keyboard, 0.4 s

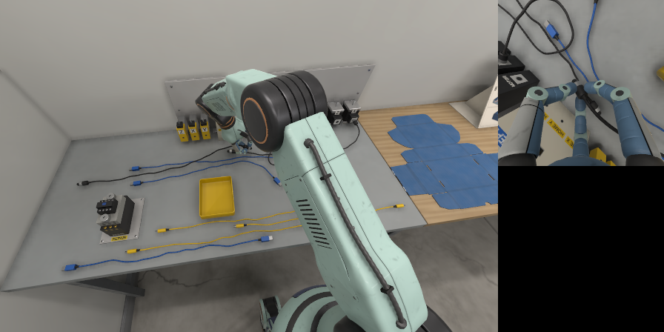R -14 612 542, 37 92 12, -88 39 -27, 14, tips 0 -16 145, 14 6 145, -13 7 146. Base. Head -8 54. Camera 1542, 0 81 59, 100 0 0

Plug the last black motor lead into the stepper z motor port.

> d100 r9 w17 i2 q13 j1 x14 thumb 0 2 -1 index -3 -2 -2 middle 3 -2 -3
